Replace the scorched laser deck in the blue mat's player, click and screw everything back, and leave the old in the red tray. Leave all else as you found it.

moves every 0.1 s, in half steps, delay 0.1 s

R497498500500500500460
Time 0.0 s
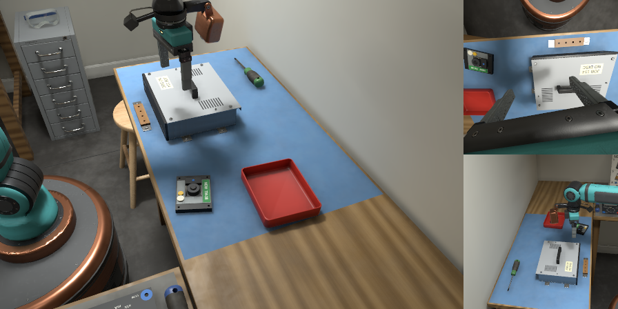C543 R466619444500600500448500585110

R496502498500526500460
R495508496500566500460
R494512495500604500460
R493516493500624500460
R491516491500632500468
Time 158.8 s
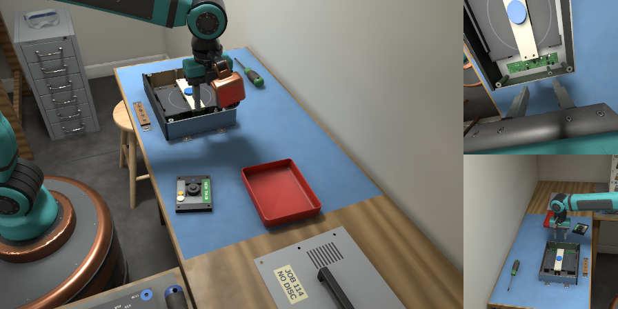C543 R484640447500600499593500538048

R429496642
R438504623
R454516590
R473520551
R488516524
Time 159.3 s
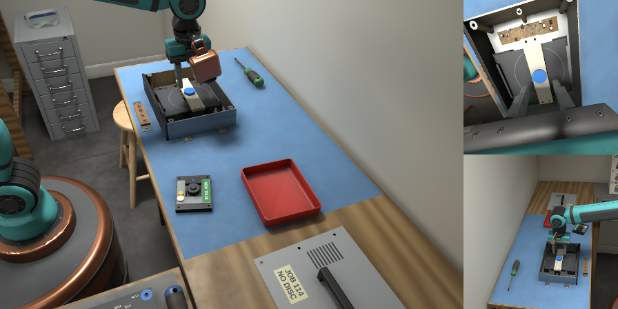C543 R472641471500600499593500538048

hold
hold
hold
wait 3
R500498497
hold
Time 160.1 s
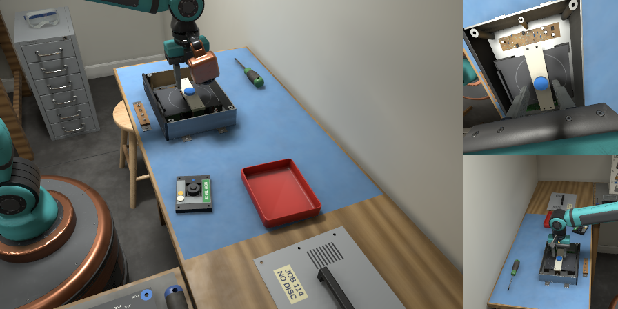C543 R470643474500600500593500538048

hold
hold
hold
R498508501
R498520501
R497528500
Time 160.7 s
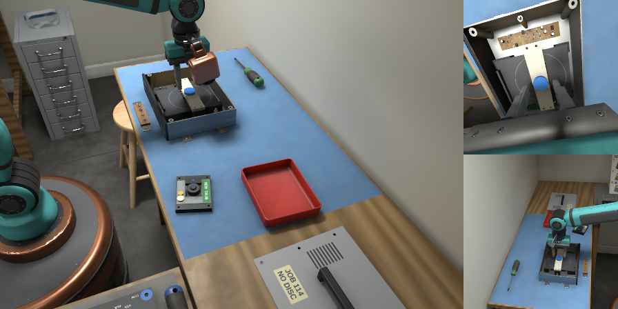C543 R471644474500600500593500538048

R497528500
R497518500
hold
hold
hold
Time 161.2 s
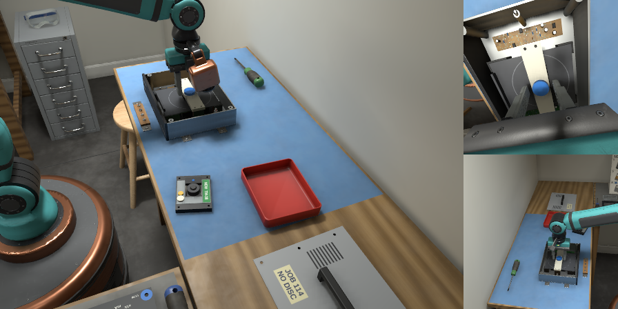C543 R471649474500600500593500538048

R499498498500500500474
hold
hold
hold
R498494501
R497478500
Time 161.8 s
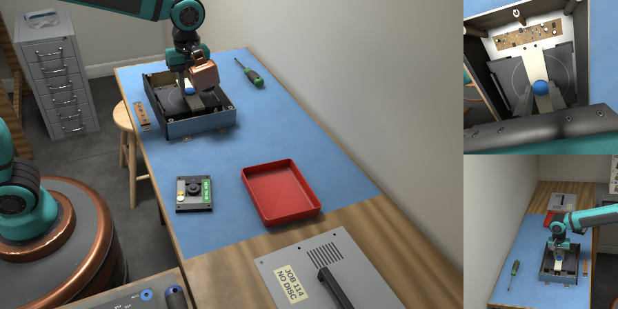C543 R471649474500600500593500538030

R498458494
R497448472
R495452442
R493468401
R492482368
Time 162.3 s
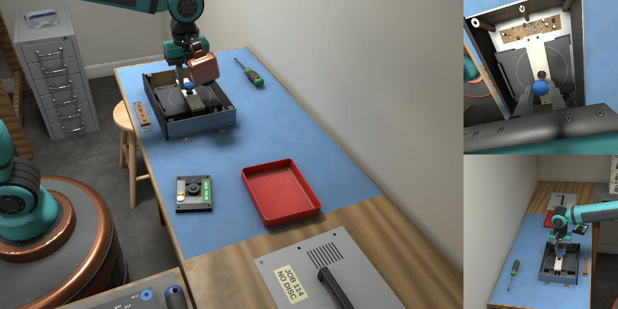C543 R471642470500600500593500538030

R491494347
R492498338
R492504341
R491512351
R492540385
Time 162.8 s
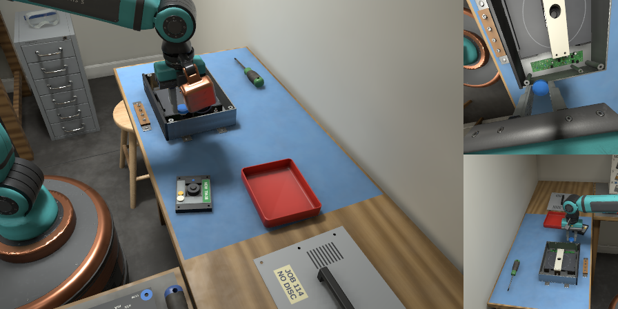C543 R469640437500600501593500538030

R494566423
R496580461
R497576485
R496558495
R497540500
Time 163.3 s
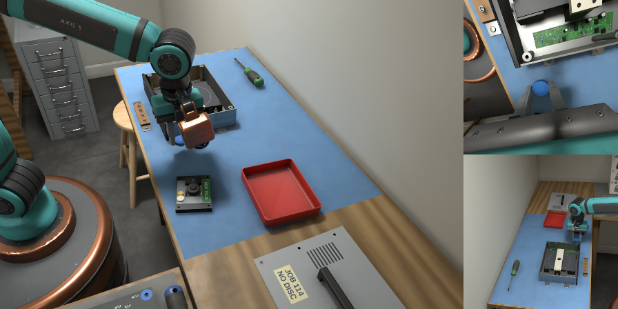C543 R469654424500600500593500538030

R497522500
hold
hold
R498498501
hold
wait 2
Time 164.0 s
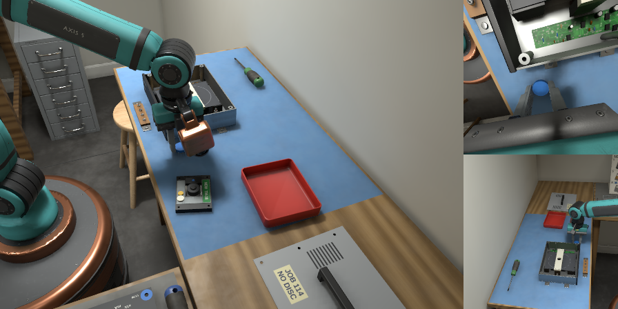C543 R469658424500600500593500538030

R498498501500500500522
hold
hold
hold
R497494500
R497474500
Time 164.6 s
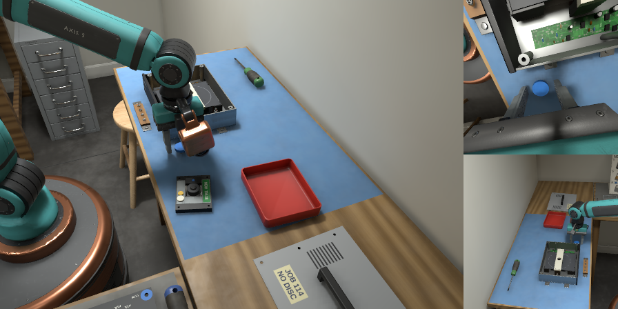C543 R469658424500600500593500538052

R498450501
R497424510
R499412526
R499426560
R503452596
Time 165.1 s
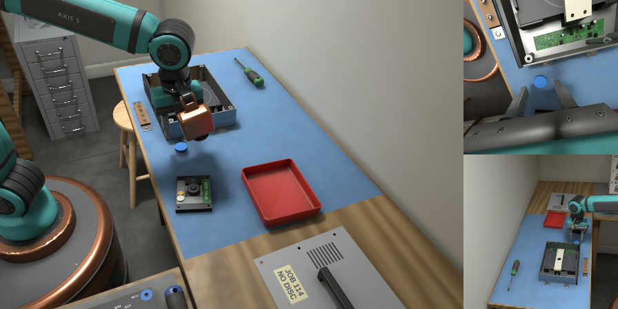C543 R469646426500600500593500537052

R505478630
R505492647
R505496654
R505498654
R503502641
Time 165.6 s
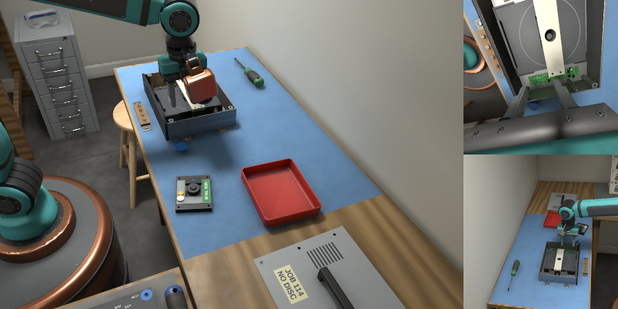C543 R470642453500600499593501538052

R501510622
R501526583
R499540547
R498544518
R499538506
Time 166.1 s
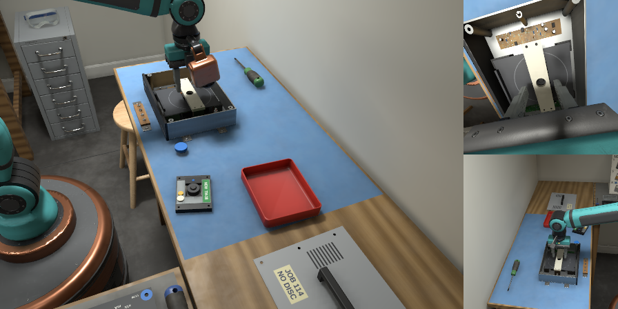C543 R471646473500600499593501538052

R498522501
hold
hold
hold
R499498498500500500473
hold
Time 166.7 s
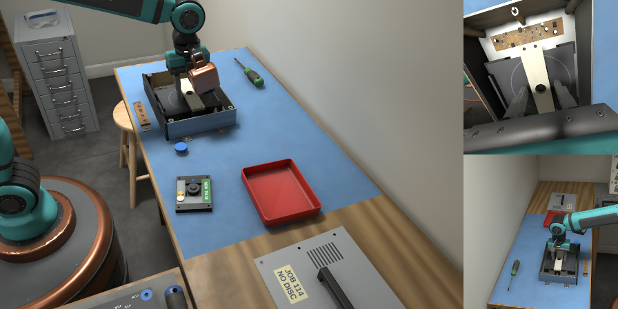C543 R471650474500600500593500538052

hold
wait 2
R498486501
R500472500
R504452502
R513434505
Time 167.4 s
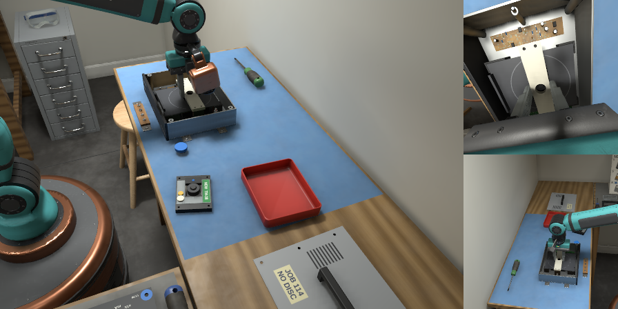C543 R471649474500600500593500538035

R545454515
R581476528
R617494539
R638500548
R645502548
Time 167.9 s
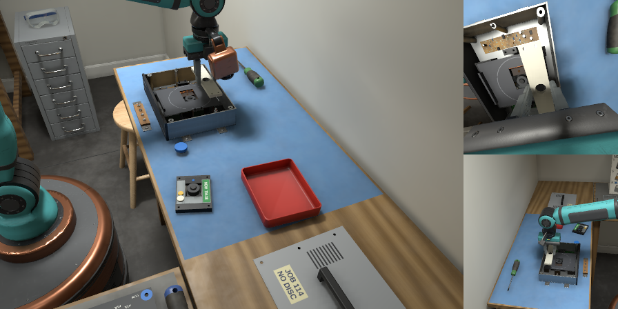C543 R485642479499600500593501538035

R639510546
R606538535
R569568524
R531582512
R511576505500500497500
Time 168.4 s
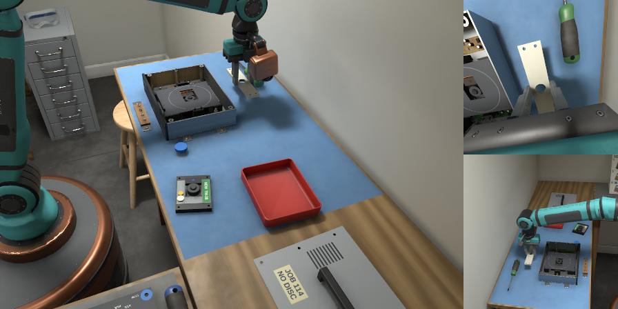C543 R509649487499600500593501538035

R500558500
R497540500
R497520500
hold
hold
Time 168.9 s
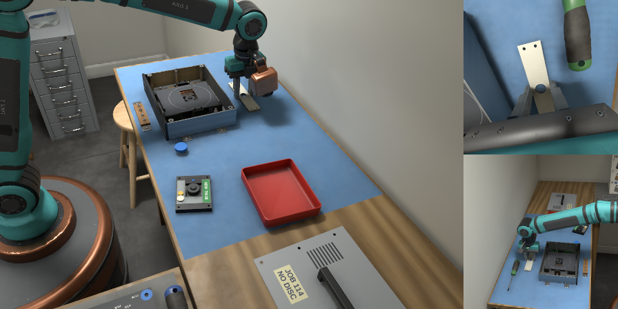C543 R510660487500600500593500538035

R498500501500500500524
hold
hold
hold
R497492500
R497472500
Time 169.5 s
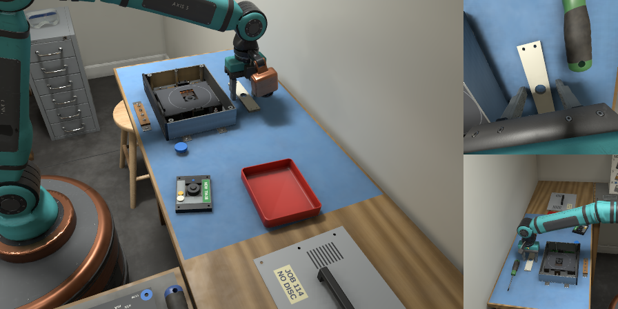C543 R510660487500600500593500538059

R497448500
R493418500
R483406497
R453416492
R416440486
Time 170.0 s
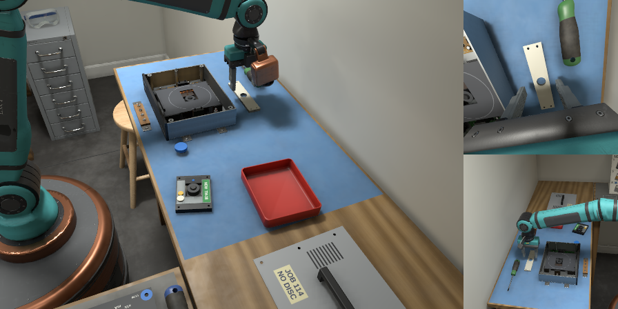C543 R509649487500600500593500538059

R382466479
R362486476
R375506477
R401522482
R441540490
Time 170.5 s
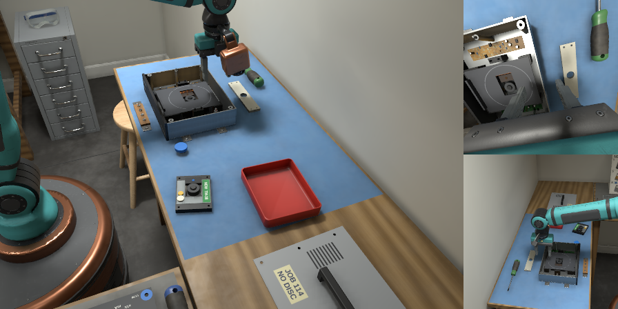C543 R487642483500600500593500538059

R472552495
R489550498
R497540500
R497522500
hold
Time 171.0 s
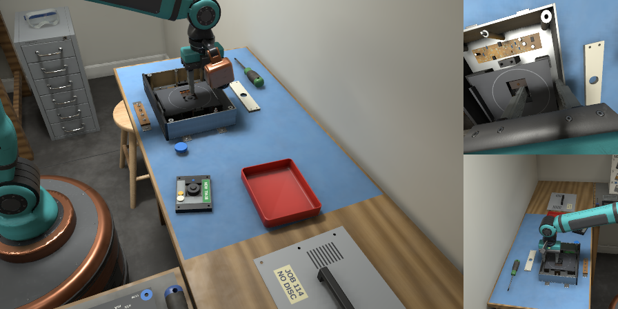C543 R480652481500600500593500538059

hold
hold
R499498498500500500481
hold
hold
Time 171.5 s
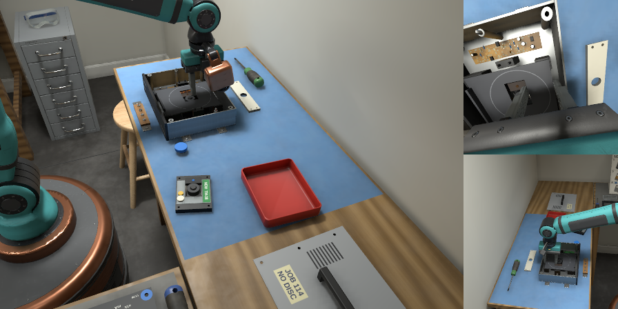C543 R480653481500600500593500538050

hold
R498494501
R498478501
R500458497
R513440481
R530434459
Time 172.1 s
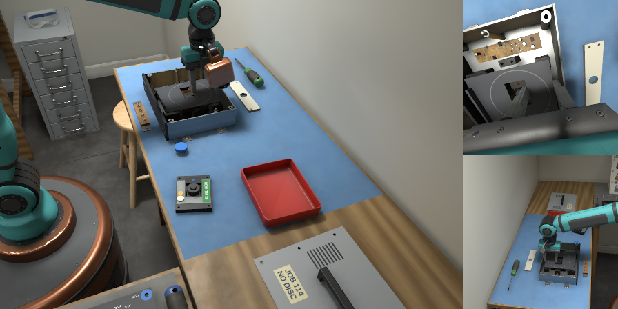C543 R480649481500600500593500538049

R554450427
R575470402
R590490381
R595498375
R595498372
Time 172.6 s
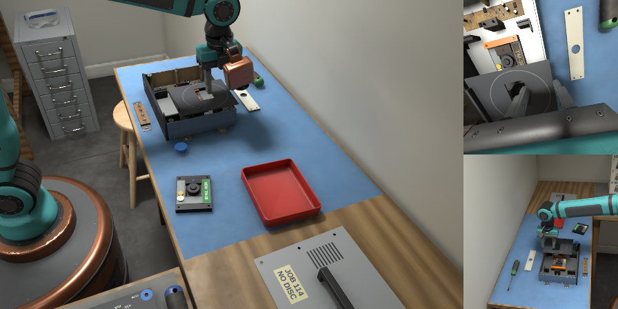C543 R494642464499600501593500538049

R594498374
R590504379
R583514389
R560544420
R537570449
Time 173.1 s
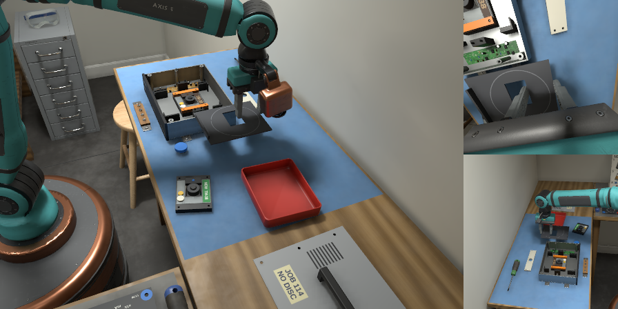C543 R513643439500600501593500538049

R514582478
R504574492
R500554500
R498538501
R498520501
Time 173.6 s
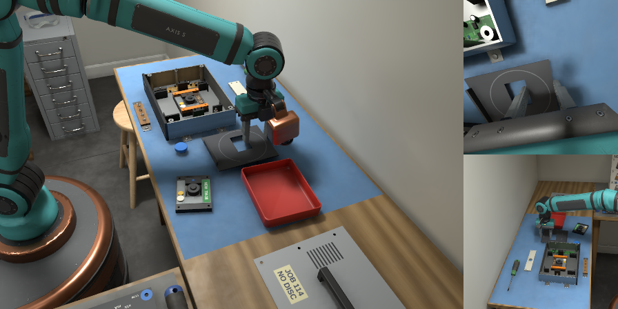C543 R517658434500600500593500538049

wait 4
R497498502
hold
hold
R497498502500500500540
R496498501500500500540
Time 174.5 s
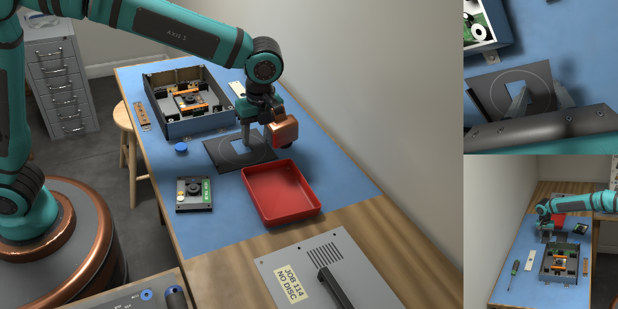C543 R517660434500600500593500538049

R496498501500500500536
hold
R498498501
hold
R498488501
R498468501
R497440500
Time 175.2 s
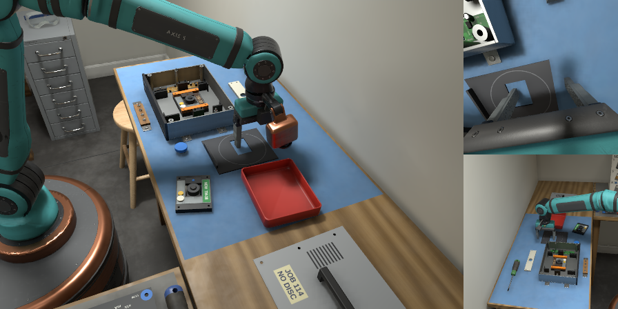C543 R516660434500600500593500538092

R496414501
R483408510
R461420528
R433444548
R406470565
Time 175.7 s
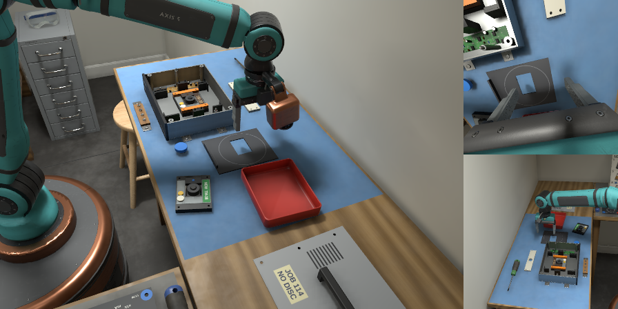C543 R515647435500600500593500538092

R389486575
R379494582
R379496585
R380498584
R390502577
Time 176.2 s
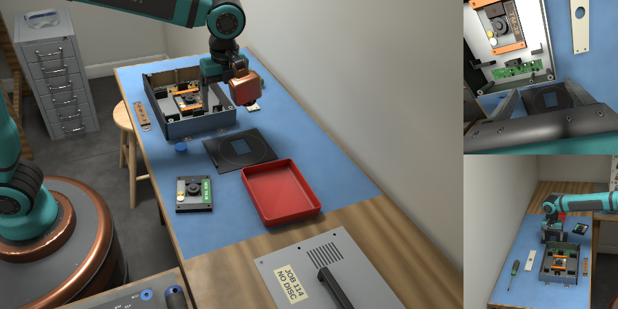C543 R495642449500600500593500538092

R408510564
R434522545
R463536527
R484536512
R495524504
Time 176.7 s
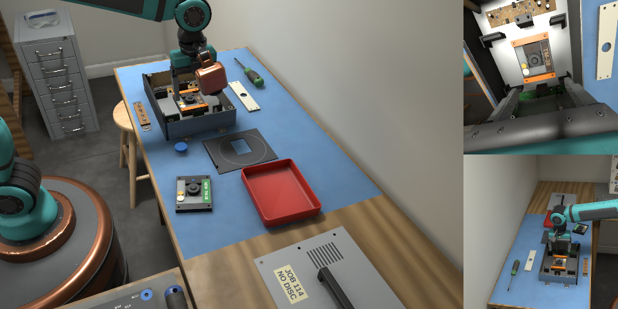C543 R475645463500600500593500538092

hold
hold
hold
R499516498
R499532498
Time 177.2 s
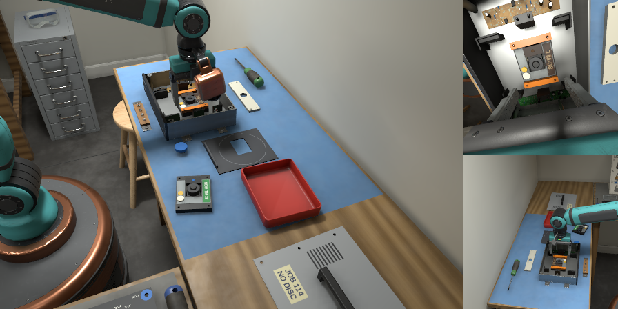C543 R475649464500600500593500538092

R497542500
R498536501
R497522500
hold
hold
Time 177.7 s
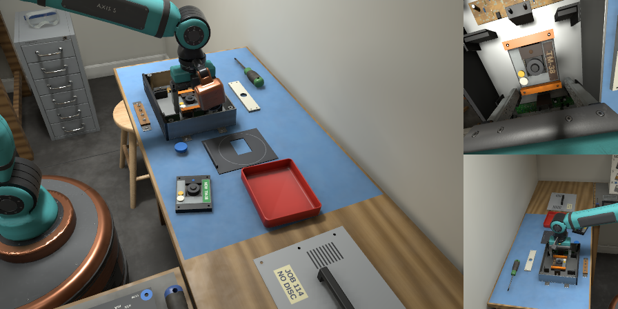C543 R475656464500600500593500538092

R498498501
hold
hold
R497498500500500500476
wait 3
R497492500
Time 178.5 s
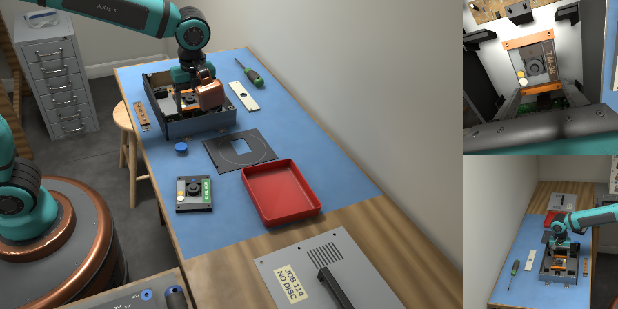C543 R475656464500600500593500538077

R497480500
R500456500
R503428500
R524424500
R557436501
R596458500
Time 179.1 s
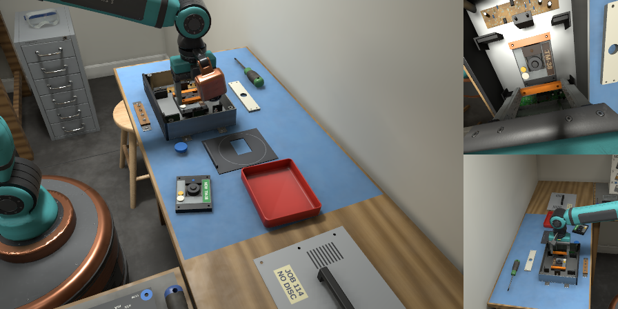C543 R476647464500600500593500538077

R628480499
R645492499
R652496499
R649502499
R642508499
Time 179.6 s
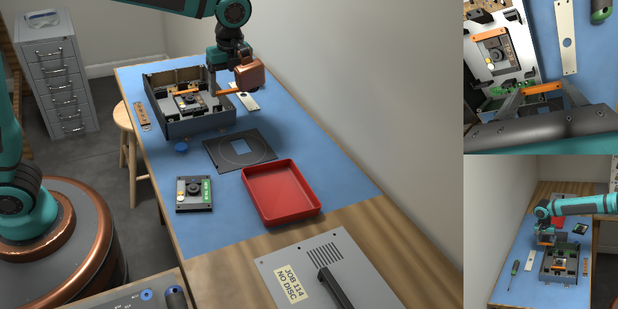C543 R501642464499600500593501538077

R618528499
R579558500
R540576501
R513578501
R503562500
